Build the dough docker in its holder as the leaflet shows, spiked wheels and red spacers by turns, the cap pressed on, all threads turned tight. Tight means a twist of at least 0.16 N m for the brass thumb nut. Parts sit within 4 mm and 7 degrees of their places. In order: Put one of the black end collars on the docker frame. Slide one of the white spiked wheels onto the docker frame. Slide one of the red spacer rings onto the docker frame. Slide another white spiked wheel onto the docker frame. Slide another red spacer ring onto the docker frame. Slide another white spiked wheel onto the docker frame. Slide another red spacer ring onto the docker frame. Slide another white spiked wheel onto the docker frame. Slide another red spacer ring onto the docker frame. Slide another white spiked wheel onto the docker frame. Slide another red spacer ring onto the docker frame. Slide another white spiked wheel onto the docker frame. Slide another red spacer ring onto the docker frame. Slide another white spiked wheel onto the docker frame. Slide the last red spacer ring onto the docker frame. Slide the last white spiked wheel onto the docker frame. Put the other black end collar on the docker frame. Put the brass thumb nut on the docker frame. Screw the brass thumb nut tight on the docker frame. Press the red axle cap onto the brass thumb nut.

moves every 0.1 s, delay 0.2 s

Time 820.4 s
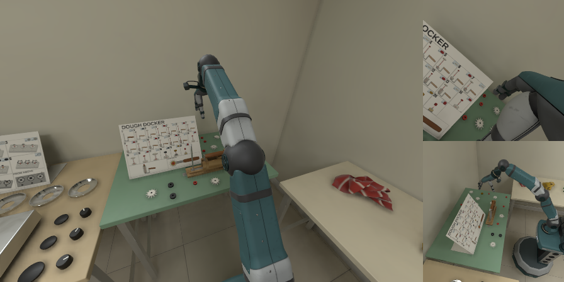C532 R484559418500600500472500596096t515488623i521606624m504606625e517551318 E484532

hold
R500499500
R500495500e500495500
R500489500e500488500
R500483500e500481499
R500479500e500479500
R500475500e499480503
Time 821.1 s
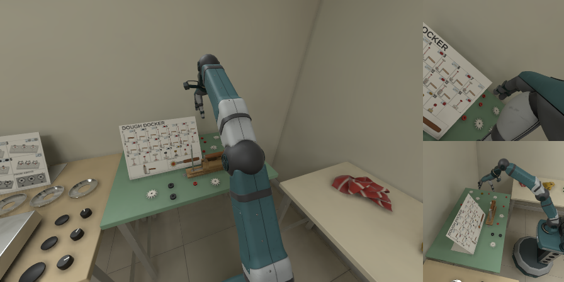C532 R484558418500600500472500596096t515488623i521606624m504606625e517551318 E484532

R500472500e498483507
R500474500e499481504
R500477500e500479501
R500478500e500478500
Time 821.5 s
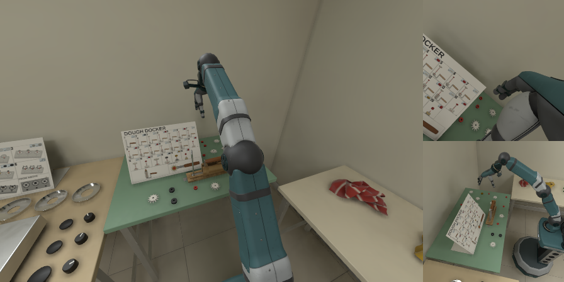C532 R484557418500600500472500596096t515488623i521606624m504606625e517553319 E484532

R500478500e500478500
R500480500e500477499
R500479500e500479500
R500479500e500479500
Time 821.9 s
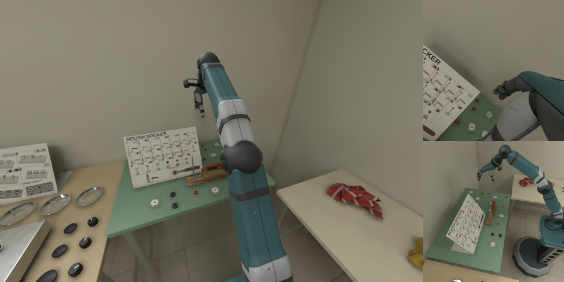C532 R484557418500600500472500596096t515488623i521606624m504606625e517552319 E484532

R500478500e500479501
R500479500e500478499
R500479500e500478499
R500479500e500478499
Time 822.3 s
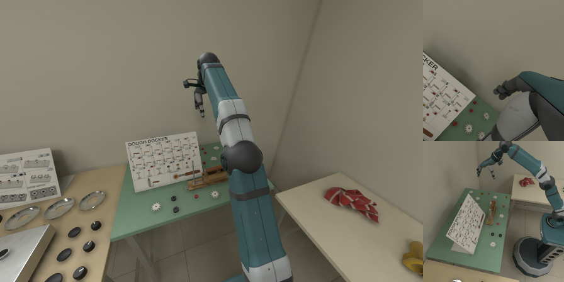C532 R484557418500600500472500596096t515488623i521606624m504606625e517553319 E484532

R500479500e500478500
R500478500e500479500
R500478500e500479500
R500479500e500478499
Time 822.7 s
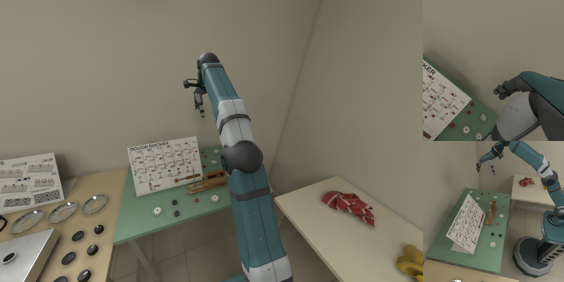C532 R484557418500600500472500596096t515488623i521606624m504606625e517552319 E484532

R501479500e500478500
R501479500e500478499
R500483500e501475496
R500488500e502477493
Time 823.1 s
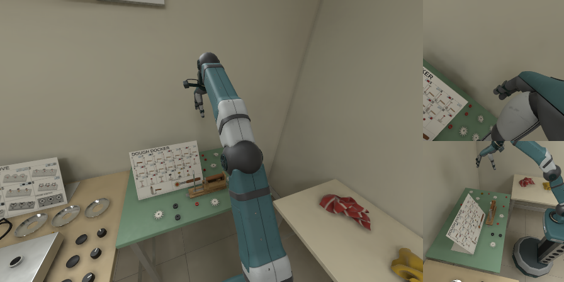C532 R484557418500600500472500596096t515488623i521606624m504606625e517553319 E484532

Re501486496
R500498500
hold
hold
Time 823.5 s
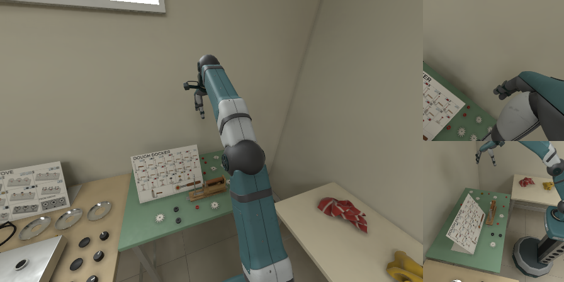C532 R484559418500600500472500596096t515488623i521606624m504606625e517551318 E484532

hold
hold
Rm500497500
Ri498500500m500480498
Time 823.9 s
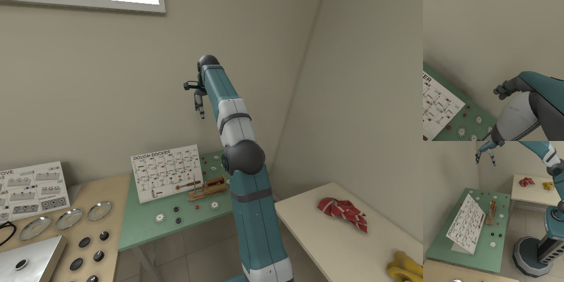C532 R484559418500600500472500596096t515488623i521606624m504606625e517551318 E484532

Ri496500500m500453483
Ri495500500m502445459
Rm502462455
Ri498500500m502486469
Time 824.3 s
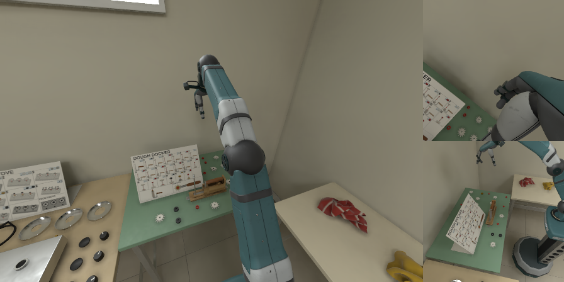C532 R484559418500600500472500596079t515488623i517606624m504558606e517551318 E484532

hold
Rm500500496
Rt500502501i500498501
R499507496t500512501i500489501
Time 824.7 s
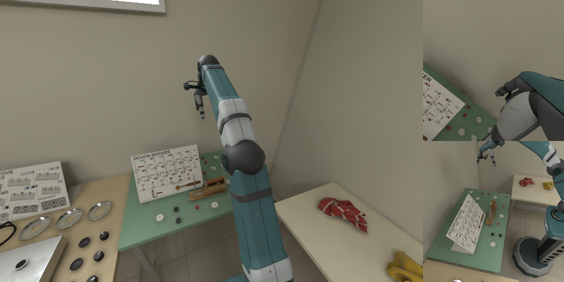C532 R484559418500600500472500596072t515488623i516605624m506544576e517551318 E484532

R496518490i500489501
R493533481500499501500t500512501i500487497
R491546474500499502500t500507499i499487488
R489555470t500504497i500486483
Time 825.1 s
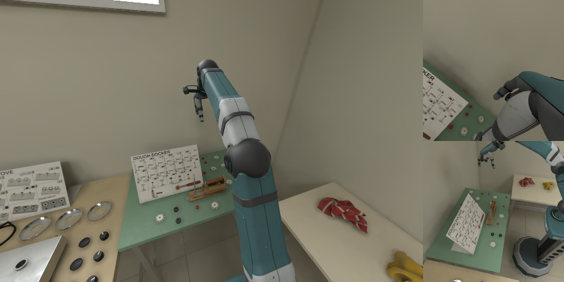C532 R483564416500600500471500596055t515499626i516594625m506544575e518548313 E484532

R488557469499499502500t500506493i501490487
R488558469499499502500t501511485i501497494
R488558470499499502500t500510484i500497498
R488558469499499502500t500509491i500498499
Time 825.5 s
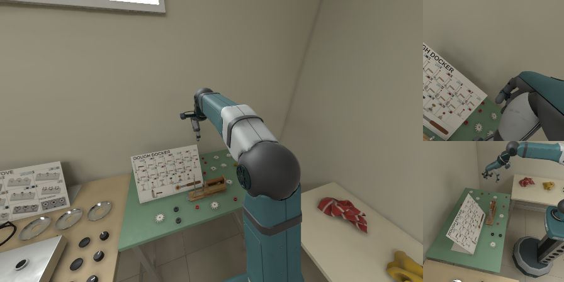C532 R478586404497600500470500595037t516508621i516577608m506544575e522540296 E484532

R488558469498499502500t499504503i501492498m500500498
R487558469498499502500t500501500i500499500m500500499
R487557469499498502500t500502497i500497499
R487557469499498502500t500496497i500503501m500500501
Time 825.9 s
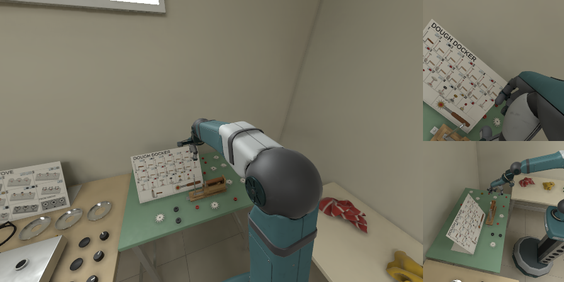C532 R474610391494600498469500595025t516518611i517571607m506544574e523537288 E484532

R488557469499498502500t500499497
R487558470499498502500t500500499
R487558470499497502500t501503498
R487557470499497502500t500502499
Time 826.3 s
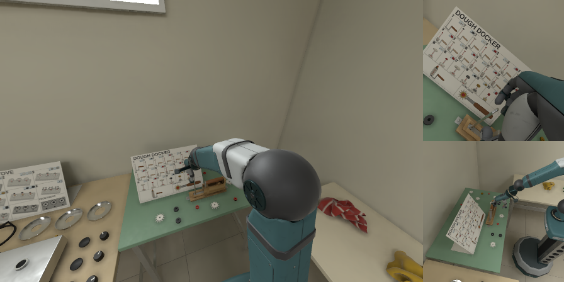C532 R469634379491600497466500594027t516517607i517574607m506544574e522537287 E484532

R487555470499497503500t500501500
R490546474
R493533481499498502500
R495519489
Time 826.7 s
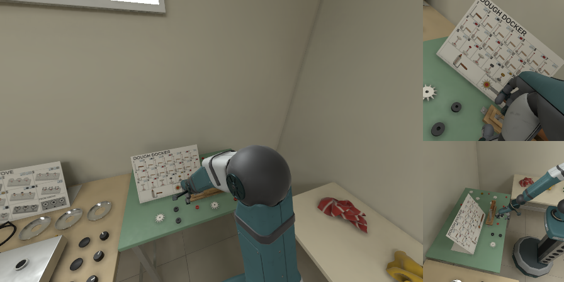C532 R464659366488599495462500592025t516519606i517574607m506544574e515540295 E484532

hold
R499501499
hold
R500500499
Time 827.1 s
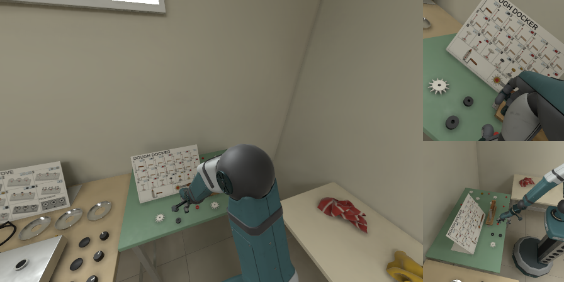C532 R462664363487599494461500592025t516519607i517574607m506544574e513542297 E484532

R505501492
R513503483500500500500
R518505477
R518505476
R512504484
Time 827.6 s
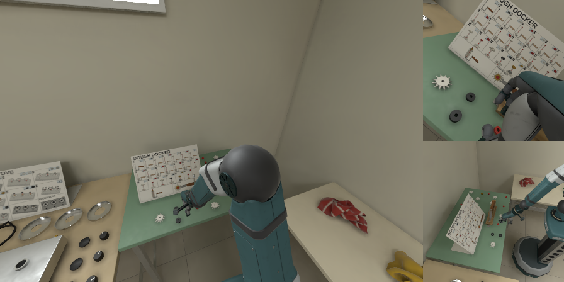C532 R465665358487599495461500592025t516519607i517574607m506544574e514541295 E484532

R505502493
hold
R500500500
hold
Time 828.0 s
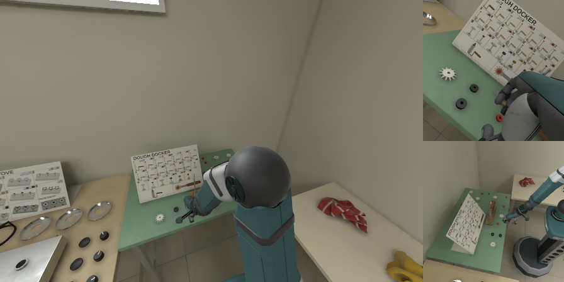C532 R469666353487599495461500592025t516519607i517574607m506544574e516540292 E484532

R500500500500500500500 B502500496
B505500487
R500500501 B511500474
R501500501 B516499462
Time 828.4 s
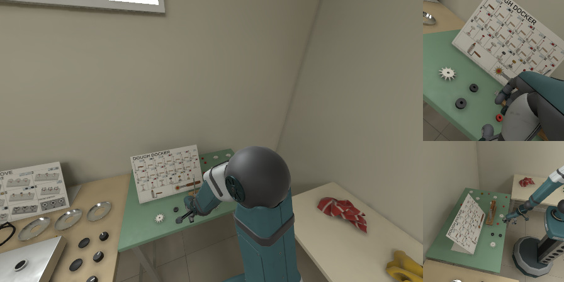C532 R469666353487599495461500592025t516519607i517574607m506544574e516540293 E484532

B521499450
R501500501 B525499441
B528498433
B531498426
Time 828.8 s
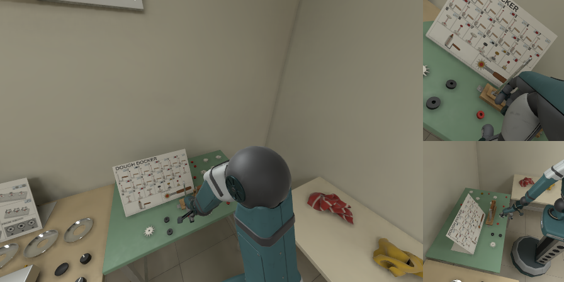C532 R470666353487599495461500592025t516519607i517574607m506544574e516539291 E484532

R501500501 B533498421
B534497420
B534497418
B534497420
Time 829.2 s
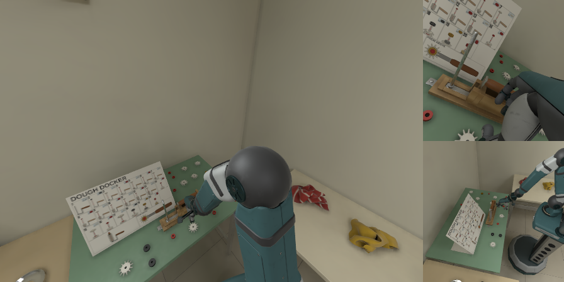C532 R470666353487599495461500592025t516519607i517574607m506544574e517539292 E484532

B533498424
B530498430
B527498436
B523498444
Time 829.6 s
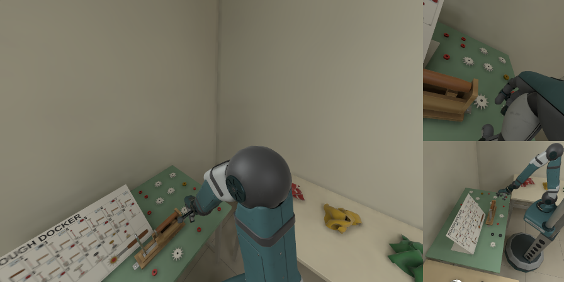C532 R470666353487599495461500592025t516519607i517574607m506544574e517539292 E484532

R500500500 B519499456
B514499468
R500500499 B509499479
B504499490
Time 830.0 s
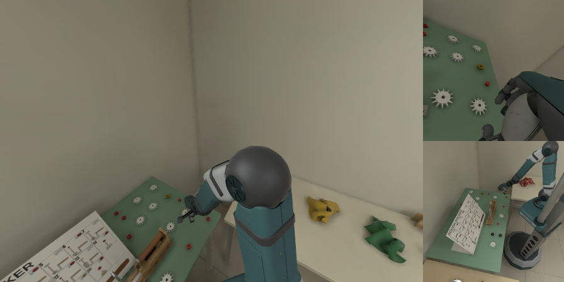C532 R470666353487599495461500592025t516519607i517574607m506544574e516539292 E484532

R500499499
hold
hold
hold
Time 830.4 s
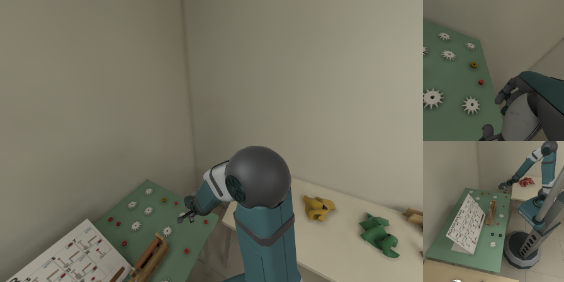C532 R470666353487599495461500592025t516519607i517574607m506544574e516539292 E484532

B500500500 E502501
E516507
E542519
R500500500 E576535
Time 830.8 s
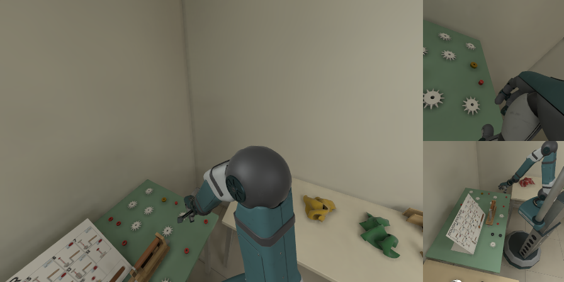C532 R470666353487599495461500592025t516519607i517574607m506544574e516539292 E484532

E609551
E635562
E649569
E650569
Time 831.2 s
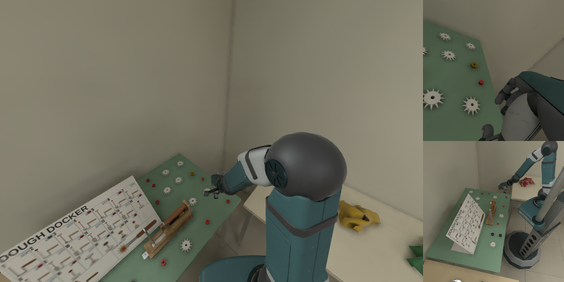C540 R510663357486599499492500600025t516519607i517574607m506544574e535536285 E502540

E639564
E616553
E583538
hold
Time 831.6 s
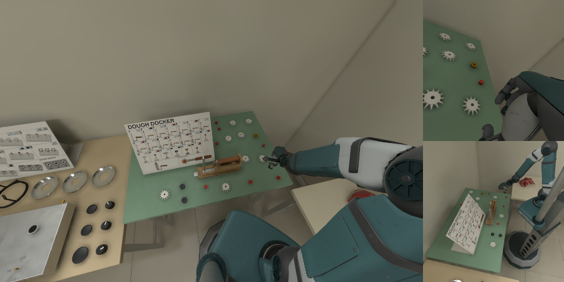C558 R586658327489599508556500583025t516519607i517574607m506544574e561531254 E540558

hold
hold
hold
hold
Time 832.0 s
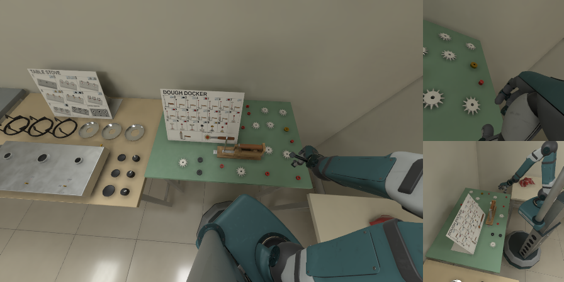C562 R600657313490599509568500573025t516519607i517574607m506544574e563530245 E549562

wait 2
R488496499500498500500
R475491500501496501500
R459485507502492502500
R448481515502489502500
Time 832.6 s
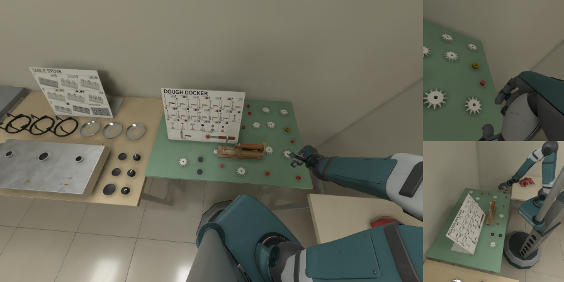C562 R595655312489599510566500575025t516519607i517574607m506544574e561529243 E550562

R441480519502486503500
R437481518501486503500
R434483515501485504500
R432484511501485503500
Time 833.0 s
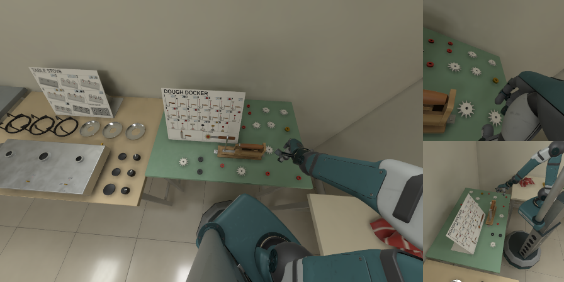C562 R574647318485598510552500585025t516519607i517574607m506544574e553527236 E550562

R430486507502484504500
R430488502502484504500
R429490498501484504500
R429493494500484504500
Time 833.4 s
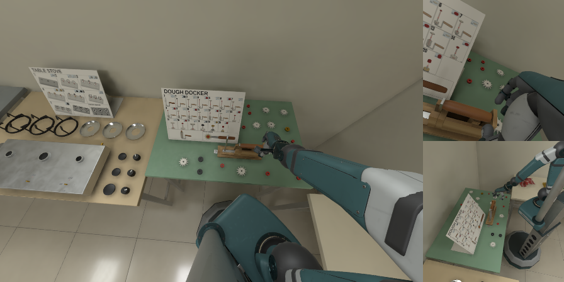C562 R547642321480598508533499595025t516519607i517574607m506544574e549526230 E550562

R428496490500484504500
R429500487500484504500
R430506484501484504500
R433514482500485504500
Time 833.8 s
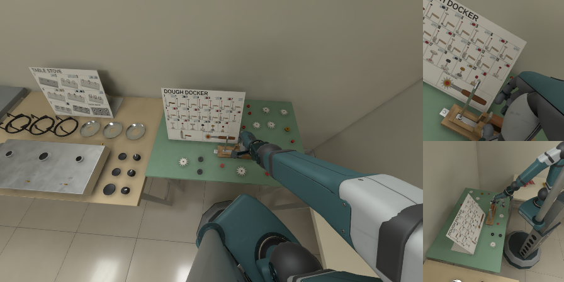C562 R521640318475597503511500599025t516519607i517574607m506544574e548526228 E550562

R440527482500487504500
R450541485500489503500
R467554489500492502500
R481562492500495501500
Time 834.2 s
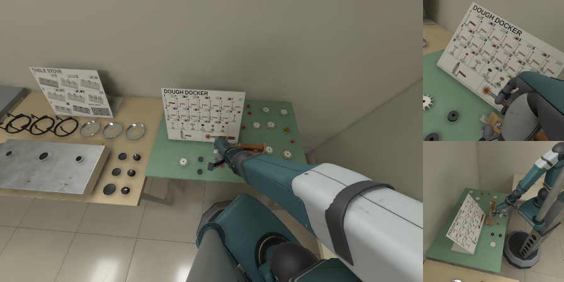C562 R498650312471596498492500600025t516519607i517574607m506544574e540528240 E550562

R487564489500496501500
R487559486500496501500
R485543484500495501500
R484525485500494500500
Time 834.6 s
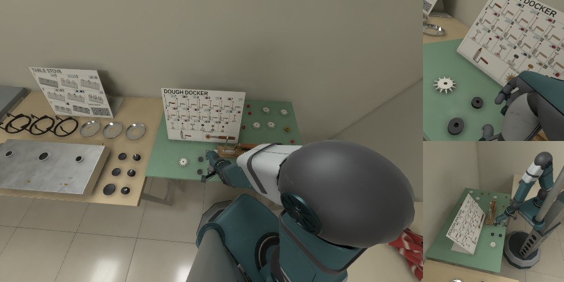C562 R492672308471596496486500599025t516519607i517574607m506544574e529536258 E550562

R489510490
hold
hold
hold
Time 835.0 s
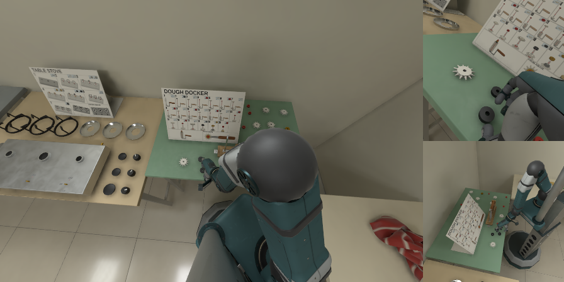C562 R487681304471595494480500598025t516519607i517574607m506544574e519545268 E550562

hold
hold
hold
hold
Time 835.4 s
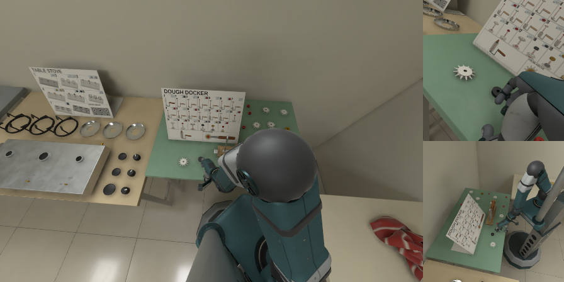C562 R487681303471595494480500598025t516519607i517574607m506544574e519545268 E550562

R500500509500501500500
R500500519500503500500
R500500531500505500500
R501500538500506500500
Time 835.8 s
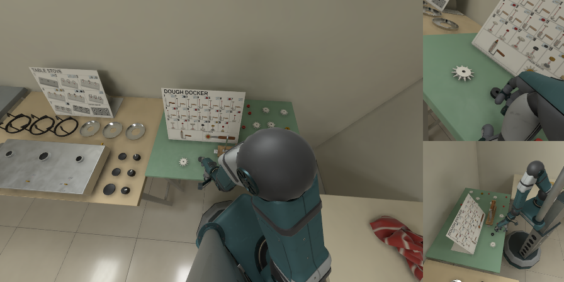C562 R487681307471595494482500598025t516519607i517574607m506544574e520545269 E550562

R502500534501505500500
R502500524501503500500
R502500513
hold
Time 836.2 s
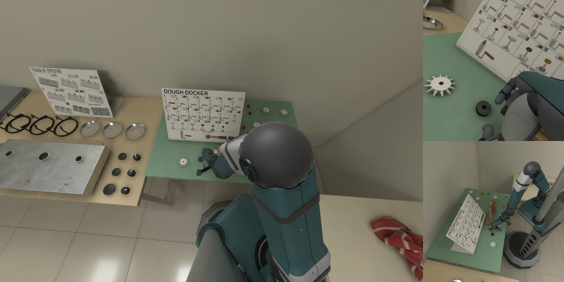C562 R487681320470595496488500599025t516519607i517574607m506544574e521548273 E550562

hold
hold
R493507503500499500500
R486514505500498500500
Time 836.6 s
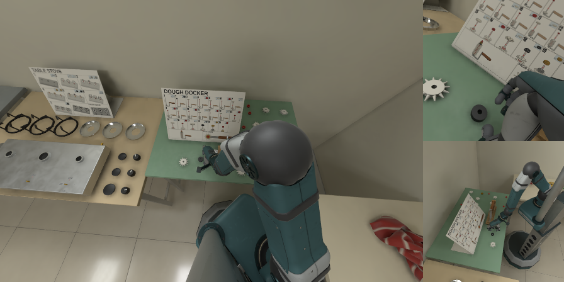C562 R487681321470595497488500599025t516519607i517574607m506544574e522548273 E550562

R486517505500498500500
R491514503
R497512501
R499511500500500500500
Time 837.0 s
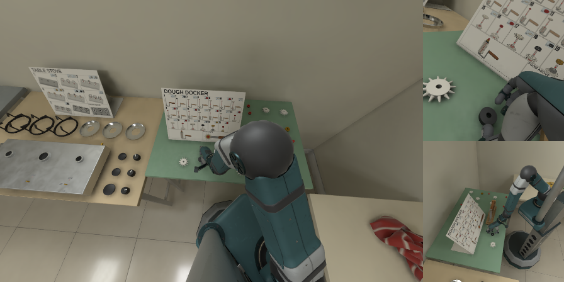C562 R483687323470595496486500599025t516519607i517574607m506544574e518553277 E550562

R500508500
R500503500
Ri499500500
hold
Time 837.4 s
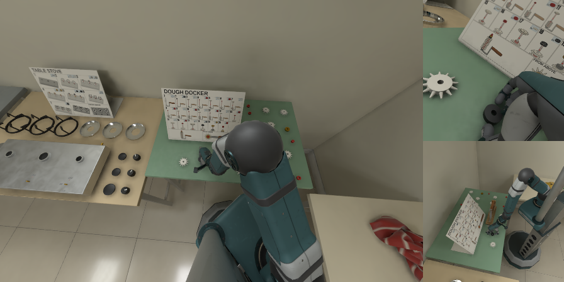C562 R482690323470595496486500599024t516520606i516574607m506544574e516556279 E550562

Rt501500500
R500501500
Rt501504501i501496501
R500500500
Ri501495500
Ri500495500
Rt500503500i500495500
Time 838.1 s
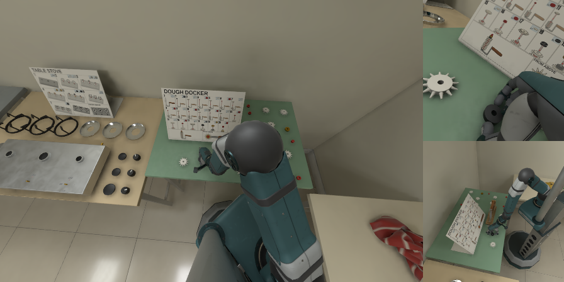C562 R482690323470595496486500599019t517523607i517570608m506544574e516555279 E550562

Ri500495500
Rt499501500i500499500
Rt499501499i500498499m500500499
Rt500504498i501495497m500500497
Rt500506498i501493497
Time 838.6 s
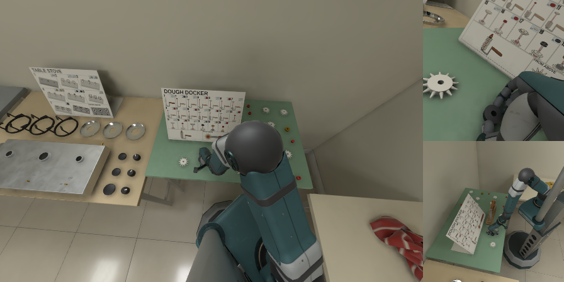C562 R482690323470595496486500599016t517524607i517566608m506544574e516555279 E550562

Rm500500497
Rm500500497
Rt500503499i501495499m500500497
Rt500502499i501496499m500500497
